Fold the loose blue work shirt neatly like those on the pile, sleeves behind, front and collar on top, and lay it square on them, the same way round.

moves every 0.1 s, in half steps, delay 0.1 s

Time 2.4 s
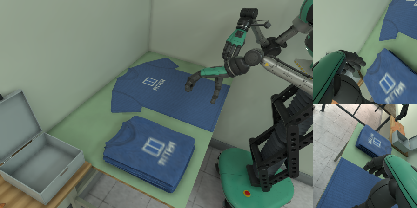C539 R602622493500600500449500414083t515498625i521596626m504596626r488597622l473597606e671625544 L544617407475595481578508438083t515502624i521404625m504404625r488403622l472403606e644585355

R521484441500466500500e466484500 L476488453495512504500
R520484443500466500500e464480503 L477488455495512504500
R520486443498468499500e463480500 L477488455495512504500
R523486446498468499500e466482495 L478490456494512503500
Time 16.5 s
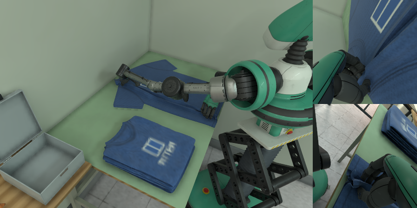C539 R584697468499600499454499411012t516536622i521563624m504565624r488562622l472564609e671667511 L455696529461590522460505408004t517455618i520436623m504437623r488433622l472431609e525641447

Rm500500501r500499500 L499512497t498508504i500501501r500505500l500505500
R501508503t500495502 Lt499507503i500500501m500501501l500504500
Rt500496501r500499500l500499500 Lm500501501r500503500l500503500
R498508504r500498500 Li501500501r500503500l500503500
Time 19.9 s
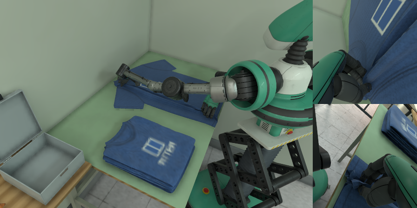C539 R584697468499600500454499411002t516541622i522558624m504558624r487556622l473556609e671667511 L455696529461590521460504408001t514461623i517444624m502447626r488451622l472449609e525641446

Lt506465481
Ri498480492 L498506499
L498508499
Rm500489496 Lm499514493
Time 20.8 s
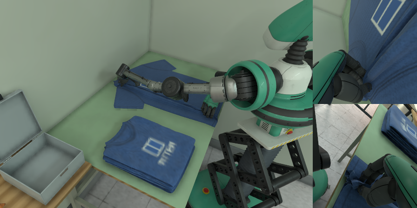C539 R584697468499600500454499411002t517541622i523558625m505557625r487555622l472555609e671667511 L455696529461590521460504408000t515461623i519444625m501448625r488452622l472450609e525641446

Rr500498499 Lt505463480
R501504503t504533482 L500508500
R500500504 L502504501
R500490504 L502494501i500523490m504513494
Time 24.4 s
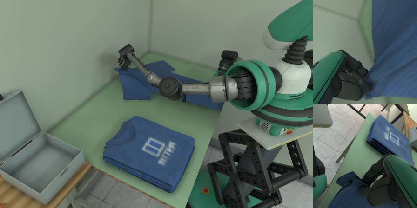C539 R586668473501600501451501413001t515542622i516559625m504557625r487554622l472554609e666657518 L456668534456587521464505407001t518462625i521444626m504449627r488453622l472451609e521638441

R508464511500502500500e501474519 L506464510
R509462509e503462527 L505462512502498501500
R509462509500502500500e504468523 L507464513
R508464511500504500500e500478516 L507464513502498501500
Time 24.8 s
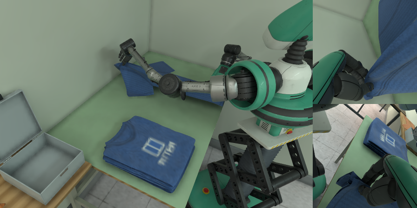C539 R588661475501600501450501414001t515542622i516559625m504557625r487554622l472554609e666652521 L457660536456587522465505407001t518462625i521444626m504449627r488453622l472451609e521635442

R508464511e501472519 L507462513
R508462511e505462523 L505462512501498503500
R509462509500502500500e504466518 L505462512
R509464509e502474513 L506462510502498501500
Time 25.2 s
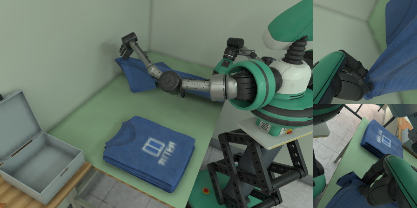C539 R589653477500600501448501415001t515542622i516559625m504557625r487554622l472554609e666646525 L459653539455586522466506406001t518462625i521444626m504449627r488453622l472451609e521633444

R509464509500502500500e505468516 L506462510502498501500
R508462511500504500500e507460520 L505462512502498501500
R508462511e506466515 L505464512502498501500
R508462511e502476508 L505464512
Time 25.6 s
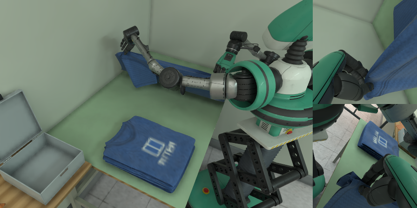C539 R591645479500600501446501416001t515542622i516559625m504557625r487554622l472554609e668639529 L460645541454586522467507406001t518462625i521444626m504449627r488453622l472451609e521630447

R509464509500502500500e499480506 L505462512501498503500
R508468507 L506466510501498503500
R505470507500502500500 L504472509502498501500
R504478505498502499500 L503480506t500476490i499515494m500510495
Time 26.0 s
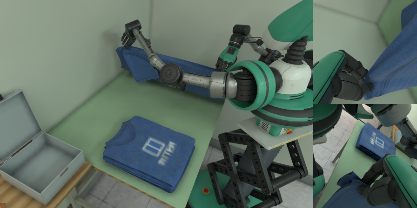C539 R592638481500600500445500416001t515542622i516559625m504557625r487554622l472554609e668634531 L461637544453585522468507405001t518462625i521444626m504449627r488453622l472451609e521626449

R504488502 L501486503t501472487i499517493m501511494
R502494501 Lt500476490i499515494m501510495
Lt500472487i497517493m501510495
Lt500468485i496518492m500511494
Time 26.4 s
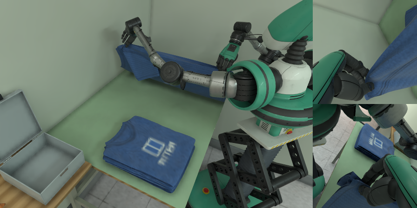C539 R593636482501600500445500417001t515542622i516559625m504557625r487554622l472554609e667633531 L461635544453585522469507405000t519462625i523445626m505450626r488453622l472451609e522624451

Ri503478491 Lt501465482i497521491m501512494
Lt503462479i500523489m502512493
L500498500t503461478i501524489
Rt502533481i492481491m500488494r500497499l500499500 Lt502461477
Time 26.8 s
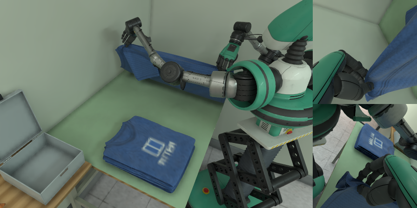C539 R593636482501600500445500417000t517542622i529556625m504558625r487554622l472554609e667633531 L461635544453585522469507405000t519461625i522444626m504452626r488453622l472451609e522624451

Rt505533481i490484492m500487494
Ri493482492
Rt508532482i501479491l500499500 Li499525488
hold
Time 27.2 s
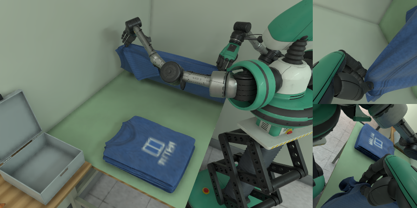C539 R593636482501600500445500417000t513544622i522557625m502558625r487553622l472554609e667633531 L461635544453585522469507405000t519460624i520444626m503453625r488453622l472451609e522624451

Rr501498500
Ri501478490
hold
Rr500498499
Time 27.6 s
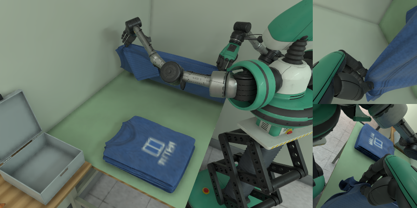C539 R593636482501600500445500417000t513544622i522558625m502558626r487553622l472553609e667633531 L461635544453585522469507405000t519460624i521444626m504453625r488453622l472451609e522624451

Rt506532481m503486494l500499500
Ri493480491r500497499
hold
hold
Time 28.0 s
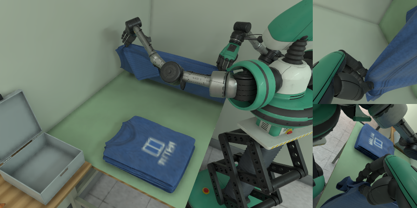C539 R593636482501600500445500417000t516544622i528556625m505557626r487552622l472552609e667633531 L461635544453585522469507405000t519460624i521444626m504453625r488453622l472451609e522624451

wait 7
R504500502 L502500505
R507500508 L504500509
R510502515 L507502516502500501500
R514504521 L511504522
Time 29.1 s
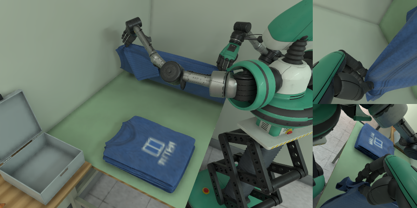C539 R593636483501600500445500417000t516544622i528555625m505557626r487551622l472552609e668633531 L462635545453585522468507405000t519460624i521444626m504453625r488453622l472451609e522624451

R515508527 L512510527
R516512529502500501500 L515510531502500501500
R515514527 L512514527t501464480i498523489
R513516518 L510516519502500501500t500470485i498520491m501508496
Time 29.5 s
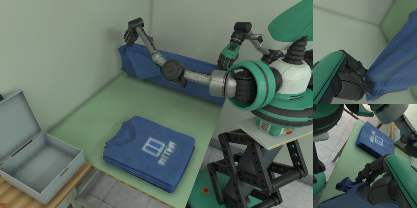C539 R596638488500600500445500417000t516544622i528555625m505557626r487552622l472552609e672635532 L464637551453585523468508405000t519460624i521444626m504453625r488453622l472451609e524624455

R505520507 L503518506t501466482i498522490m501509495
R498522495500498500500 L497522494500502500500t501463479i497524489m502509495
R494524483 L491524484t500461478
R490526476 L487526477i496525488m500508495
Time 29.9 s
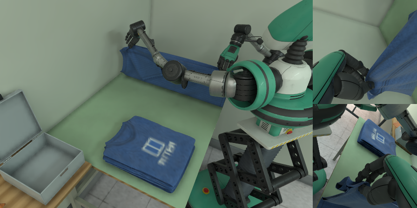C539 R597642491500600500445500416000t516544622i528555625m505557626r487551622l472552609e675637531 L465641553452585524468509406000t521460624i523444626m506456624r488453622l472451609e525626455

R487528470 L486528472498500499500m501507496
R486528467 L484528466
R487530465 L483528465498502499500
R486530467 L483528468
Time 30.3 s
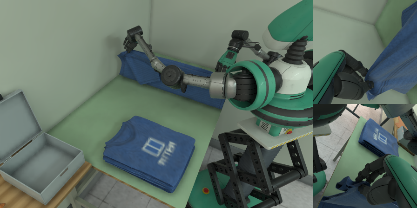C539 R594648485500600500445500416000t516544622i528555625m505557626r487551622l472552609e673640530 L463647547453585524468508406000t520459624i522443627m504457623r488453622l472451609e523630450

R487528470 L487528470
R488528473 L488528473498502499500
R489526474 L488526473
R490526472500498500500 L488526473
